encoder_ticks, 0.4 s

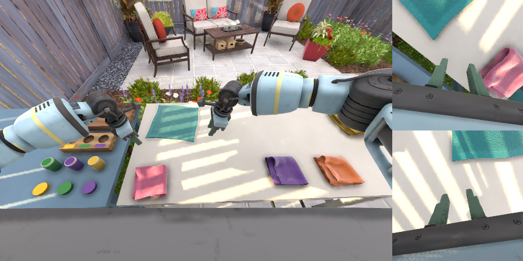R joints 114 23 -112 85 -80 56 -33, 543 -67 887, 5 24 -97, 100 1 5, 33. L joints 85 52 -74 99 -100 79 -13, 502 262 874, 4 -19 -98, -84 -54 7, 38. Torso joints 452. Base. Head 0 52. Camera 162 0 1360, 62 0 -78, 0 -100 0
3342,2307,779,3014,1134,2691,1677,33,3016,2641,1210,3176,910,2944,1906,38,452,0,0,2048,2047,2634

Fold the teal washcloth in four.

3304,2208,796,2899,1141,2694,1667,33,3031,2582,1207,3062,916,2933,1674,35,452,0,0,2048,2049,2634
